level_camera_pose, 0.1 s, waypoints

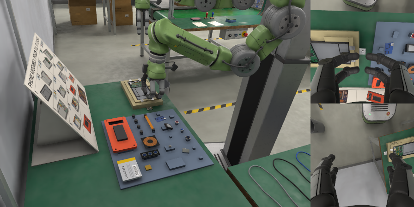R -51 324 1181, 0 100 0, 12 0 -99, 126, tips 18 -74 147, 18 74 147, -18 74 147, -18 -74 147. L 4 483 797, -11 99 -4, 35 0 -94, 12, tips 18 14 130, 18 -14 131, -18 -14 131, -18 14 131. Camera 537, 2 54 84, 100 -5 0
R487581545500600500512500401126t500500500i500500500m500500500r500500500 L501621449489599496535500406012t500500500i500500500m500500500r500500500

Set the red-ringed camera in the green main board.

L509622438489599495535499406013t500500499
